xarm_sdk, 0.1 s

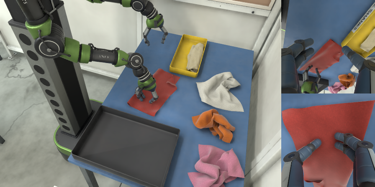R 441 -41 18, 0 0 -100, -99 14 0, 28, tips 0 -24 145, 12 22 146, -12 21 146. L 378 254 152, 11 -10 -99, 90 43 5, 60, tips 0 39 145, 12 -39 147, -12 -38 147. Base. Camera 678 -722 892, -24 61 -75, 93 37 0
right.set_servo_cartesian([440.6, -40.8, 17.8, -179.9, 0.0, -98.0])
right.set_gripper_position(189)
right.move_thumb(0.0, -23.7, 145.5)
right.move_index(11.5, 21.7, 146.3)
right.move_middle(-11.5, 21.3, 146.3)
left.set_servo_cartesian([378.2, 253.6, 152.4, 176.9, 7.8, 115.0])
left.set_gripper_position(407)
left.move_thumb(0.0, 39.1, 145.3)
left.move_index(11.5, -38.7, 147.0)
left.move_middle(-11.5, -38.2, 146.5)
base.move(0.0, 0.0, 0.0)

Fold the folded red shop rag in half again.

right.set_servo_cartesian([417.2, -39.5, 16.3, -179.9, -0.1, -104.0])
right.set_gripper_position(200)
right.move_thumb(0.0, -23.3, 145.1)
right.move_index(11.5, 22.9, 146.5)
right.move_middle(-11.5, 23.9, 147.3)
left.set_servo_cartesian([378.6, 253.7, 152.2, 176.9, 7.8, 115.0])
left.set_gripper_position(409)
left.move_thumb(0.0, 38.4, 145.5)
left.move_index(11.5, -38.7, 146.7)
left.move_middle(-11.5, -38.9, 146.6)
base.move(-0.1, -0.2, 0.0)
